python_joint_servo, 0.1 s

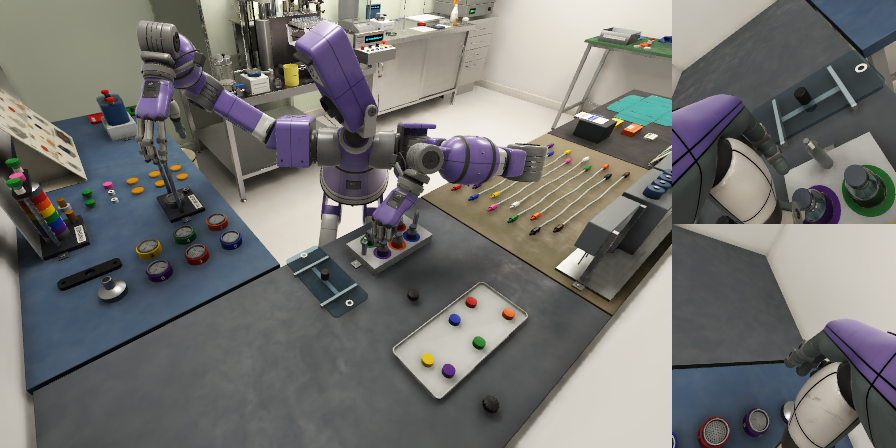R joints 54 118 23 91 -64 90 -169, 402 -418 307, 0 0 -100, 100 0 0, 96, tips 15 -12 123, 21 106 124, 4 106 125, -13 107 122. L joints 149 56 -88 132 91 -68 40, 434 83 87, 0 1 -100, -75 66 1, 17, tips 15 -25 124, 15 -69 126, 7 -44 70, -10 -40 65. Torso joints 252. Base. Camera 1085 0 672, -77 -5 -64, -7 100 1
right.servo_j([0.941, 2.061, 0.402, 1.580, -1.113, 1.575, -2.948])
right.gripper.move(0.096)
right.move_thumb(0.015, -0.012, 0.123)
right.move_index(0.021, 0.106, 0.124)
right.move_middle(0.004, 0.106, 0.125)
right.move_ring(-0.013, 0.107, 0.122)
left.servo_j([2.606, 0.974, -1.527, 2.302, 1.588, -1.185, 0.691])
left.gripper.move(0.017)
left.move_thumb(0.015, -0.025, 0.124)
left.move_index(0.015, -0.069, 0.126)
left.move_middle(0.007, -0.044, 0.070)
left.move_ring(-0.010, -0.040, 0.065)
torso.move(0.252)
base.move(0.000, 0.000, 0.000)

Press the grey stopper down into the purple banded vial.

left.servo_j([2.592, 0.933, -1.532, 2.264, 1.569, -1.179, 0.693])
left.move_thumb(0.015, -0.024, 0.124)
left.move_index(0.014, -0.069, 0.126)
left.move_middle(0.007, -0.044, 0.071)
